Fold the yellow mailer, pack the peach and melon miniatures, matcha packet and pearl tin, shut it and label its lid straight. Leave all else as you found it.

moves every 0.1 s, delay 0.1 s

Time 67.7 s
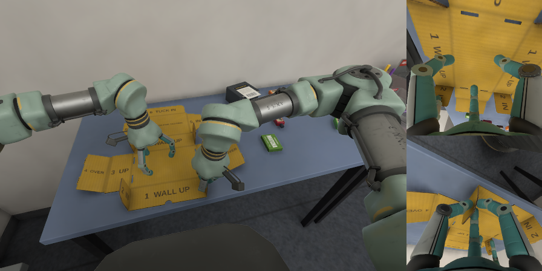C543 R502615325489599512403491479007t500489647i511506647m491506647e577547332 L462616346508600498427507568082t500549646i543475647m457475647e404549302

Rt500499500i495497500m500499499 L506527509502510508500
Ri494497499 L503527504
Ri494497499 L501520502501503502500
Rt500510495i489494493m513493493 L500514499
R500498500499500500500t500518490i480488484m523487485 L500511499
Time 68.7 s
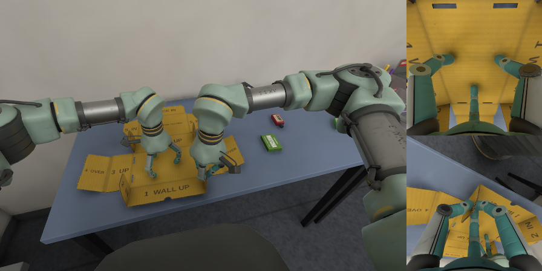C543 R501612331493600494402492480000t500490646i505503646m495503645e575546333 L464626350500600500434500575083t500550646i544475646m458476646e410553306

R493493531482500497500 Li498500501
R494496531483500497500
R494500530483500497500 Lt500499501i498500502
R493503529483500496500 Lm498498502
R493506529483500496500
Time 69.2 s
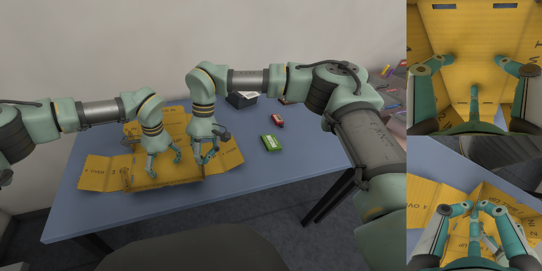C543 R498610342498594465402492483000t500490646i505503645m495503646e563547335 L464626350500600500434500575083t500550647i543475646m458476646e410553306

R493510527483500496500 Li498500502
R494513526484500497500
R494515524487500498500 Lm497498501
R495516521491500498500 Lm497497501
R497511514496500499500
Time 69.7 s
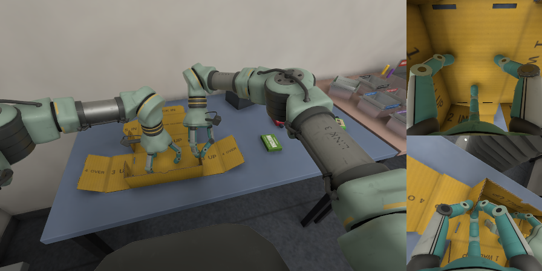C543 R496615352503582443401493485000t500490646i505503645m495503646e541552335 L464625350500600500434500575082t500549647i543475646m458476647e411553306

hold
R500502504 Lt500500499
Lm497497501
hold
R501501503t500517490i480489485m520488484 Lm497496501
R504496497504500500500t500506497i493496496m507496496
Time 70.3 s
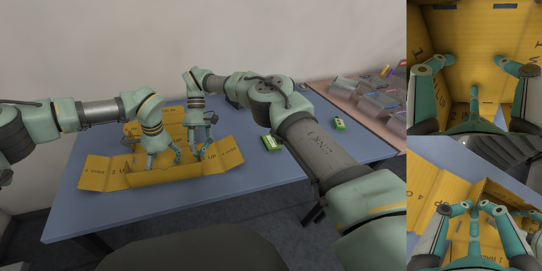C543 R495616353503581441401493485000t500490646i505503645m495503646e537554335 L464625350501600499434501575082t500549646i543476646m457476647e410554306

R508491489508500501500t500499500i501500500m499500500
R509486481512500502500t500498500i502501500m498501500 Lm497496501
R508484477516500503500t500497500i503501500m498501500 Lt500501501
R506484474518500504500t500496500i503501500m497502500
R505481474519500504500t500488500i512507500m488506500
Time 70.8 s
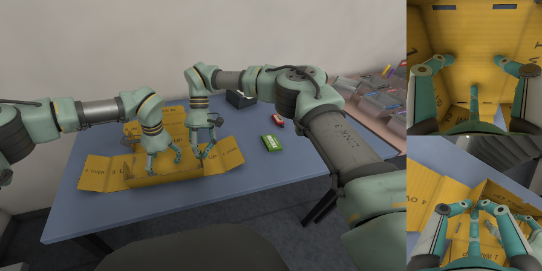C543 R498612347501589454402493484005t500486647i508505646m493505646e558547335 L464625349501600499434501575082t500549646i543475646m457475647e410553306

R504473476517500504500i512507500m488506500
R503467483515500503500t500494500i510506500 Lm496496501
R499474505512500502500i505503501
R494488530510500502500
R490499548509500502500
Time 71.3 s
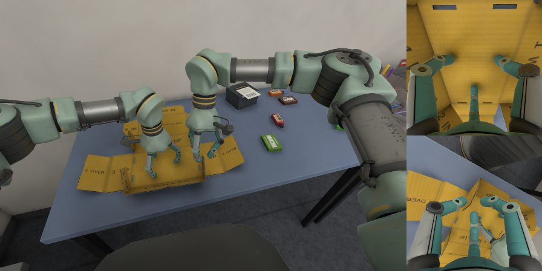C543 R499601342496597477402492482029t500477647i520511646m481511646e567539334 L464625350500600500434500575082t500549647i543475647m457476647e410553306

R489503554509500502500
R490503554509500502500m500501500 Lt500501500
R490503553509500501500
R490503552509500501500 Lm496495501
R490505552509500501500
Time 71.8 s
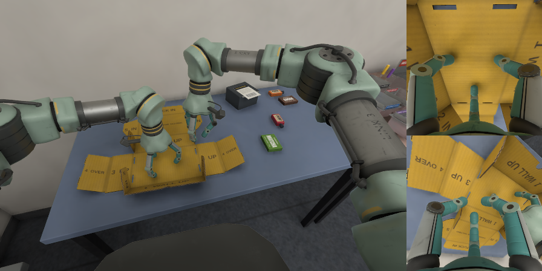C543 R494603366493599490402491481030t500477647i520512647m481511646e556540335 L464625349500600500434501575082t500549647i543475647m457476646e410553306

R490510552507500502500
R491514548505500501500
R494512532
R497505514502500500500
R500501502 Lm495495501
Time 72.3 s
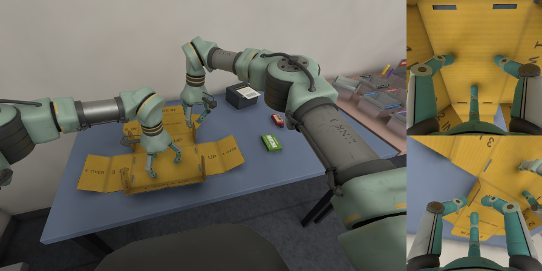C543 R490607386492600497402491480030t500477647i520512647m481512646e542545334 L464625349501600499434501575082t500549647i543475647m457475647e411553305

R501499499 Lt500502500
hold
Li499501501
hold
R500500500
hold
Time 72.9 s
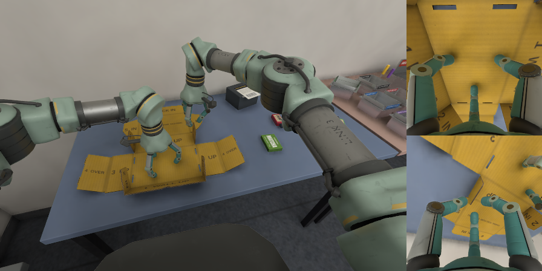C543 R490607386491600498402491480030t500477647i520512647m481512646e542545335 L464625349501600500434501575083t500550647i543475646m457475647e411553306

hold
hold
R500502500t500504500i496498500m503498500 Lt500500499
R500505501500499500500t500505500i495497500
R500516501t500505500m503498500
R500524500t500505500i495497500m504498500 Lt500500501
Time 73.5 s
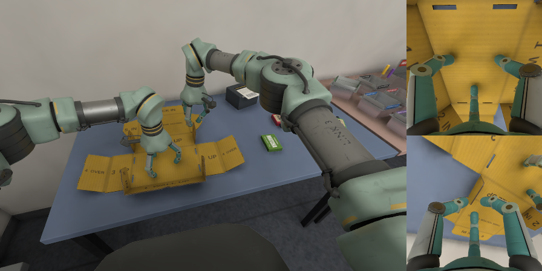C543 R490609387491600498403491479023t500481647i517510647m483510646e541546335 L464625349501600499434501575083t500550646i543475646m457475647e410553306

R501522499t500505500i495497500m504498500 Li499502502
Rt500505500i495497500m504498500 Lt500499501
Rt500505500i495497500m504497500
Rt500505500i495497499m504497500
Rt500505500i495497499m504497500
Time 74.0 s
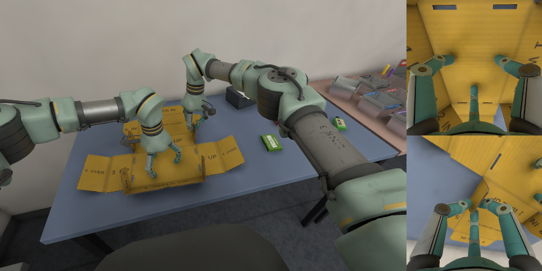C543 R490615387491600498403491479010t500488647i511506647m488507646e541549335 L464625349500600499434501575083t500550647i543475647m457475647e411553306

R500499498t500501500i495497500m504498500
R501494491503500501500i495497500m504497500 Lm494494501
R501490484507500501500t500499499i499499499m505497500
R503487477510500502500m505497500
R504488474510500502500t500506497i494495496m505497497 Lm494495501
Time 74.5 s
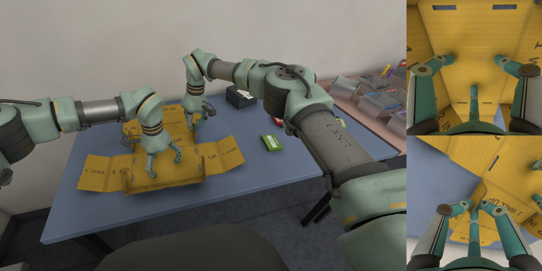C543 R490613384491600503403492479004t500487647i507505647m492505648e550546335 L464625349500600499434501575083t500550647i543475647m457475647e411553305

R506490473510500502500t500515493i482489489m516491489
R505493472510500502500t500523487i473484480m525486479
R505496472510500502500t500524485i472483476m528484476
R504499471509500503500m527485476
R505501471509500502500
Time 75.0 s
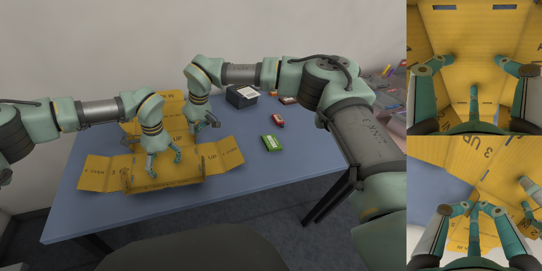C543 R492610373487597520403492478000t500490646i504503646m494503646e565544334 L464625349500600499433501575083t500550647i543475647m458475647e411553305

R504504472509500502500 Li499503501
R503507473509500502500m526485477
R502511474508500502500
R502514475507500501500e507505499 Lm493498501
R503515477505500501500 Lm492498501
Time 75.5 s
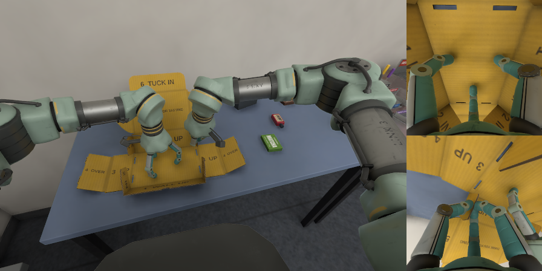C543 R494613363483592535403492476000t500490646i504503646m494503646e572545333 L464625349501600499434501575083t500549647i543474647m458473647e410553305

R502512483 Li498504501m492499501
hold
hold
Lm492499501
Lm492500501
